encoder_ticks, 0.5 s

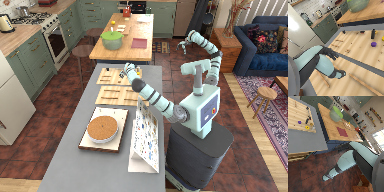R joints 117 93 -55 103 135 -126 94, 497 -338 320, 0 1 -100, 98 -20 0, 81, tips 13 -11 103, 20 89 104, 6 89 106. L joints 137 54 -123 77 120 -50 80, 704 153 164, 5 -28 -96, -97 -26 3, 46, tips 12 -10 104, 20 -69 105, 6 -69 105. Torso joints 143. Base. Camera -287 915 1089, 52 -52 -68, -70 -71 1
3384,3104,1423,3225,3583,613,3117,81,13,-11,103,20,89,104,6,89,106,3610,2665,652,2919,3417,1476,2962,46,12,-10,104,20,-69,105,6,-69,105,143,0,0,2048

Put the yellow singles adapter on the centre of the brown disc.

3370,3107,1427,3216,3572,628,3095,81,13,-10,103,20,89,104,6,90,105,3604,2650,655,2902,3423,1471,2960,47,13,-10,104,20,-69,105,5,-69,105,143,24,-33,1973
